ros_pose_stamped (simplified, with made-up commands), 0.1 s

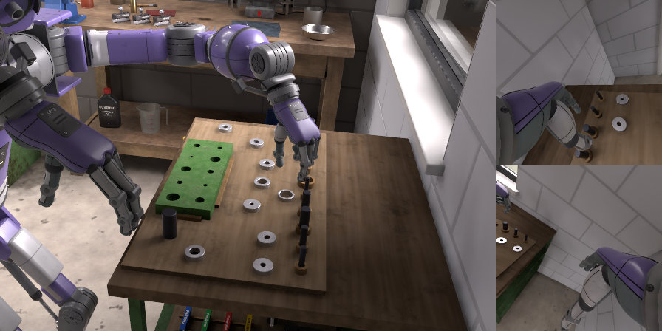R 457 -337 325, 0 0 -100, 100 0 0, 96, tips 15 -12 123, 21 106 124, 4 106 125, -13 107 122. L 657 85 167, 0 0 -100, -77 64 0, 34, tips 15 -10 124, 16 -75 125, 6 -44 74, -10 -40 66. Base. Camera 742 -783 690, -17 84 -51, 97 22 4
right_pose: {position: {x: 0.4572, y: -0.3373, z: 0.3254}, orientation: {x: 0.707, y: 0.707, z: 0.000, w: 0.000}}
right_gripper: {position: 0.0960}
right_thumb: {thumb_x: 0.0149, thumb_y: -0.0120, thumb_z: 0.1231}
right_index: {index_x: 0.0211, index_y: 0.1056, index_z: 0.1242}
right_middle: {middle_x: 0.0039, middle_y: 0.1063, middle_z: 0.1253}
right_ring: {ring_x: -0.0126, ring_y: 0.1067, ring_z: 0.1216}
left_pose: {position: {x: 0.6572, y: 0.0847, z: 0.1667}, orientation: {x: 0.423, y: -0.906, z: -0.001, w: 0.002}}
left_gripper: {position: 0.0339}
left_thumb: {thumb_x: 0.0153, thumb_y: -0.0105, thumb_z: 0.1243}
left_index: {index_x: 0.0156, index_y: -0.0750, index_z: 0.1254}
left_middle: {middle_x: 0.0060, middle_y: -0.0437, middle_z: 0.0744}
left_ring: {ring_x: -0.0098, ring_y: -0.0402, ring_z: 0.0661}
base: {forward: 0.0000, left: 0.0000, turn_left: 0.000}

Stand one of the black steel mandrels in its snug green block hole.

left_pose: {position: {x: 0.6708, y: 0.0862, z: 0.1457}, orientation: {x: 0.424, y: -0.906, z: -0.001, w: 0.000}}
left_gripper: {position: 0.0232}
left_thumb: {thumb_x: 0.0153, thumb_y: -0.0215, thumb_z: 0.1243}
left_index: {index_x: 0.0156, index_y: -0.0711, index_z: 0.1254}
left_middle: {middle_x: 0.0059, middle_y: -0.0435, middle_z: 0.0744}
left_ring: {ring_x: -0.0099, ring_y: -0.0402, ring_z: 0.0668}
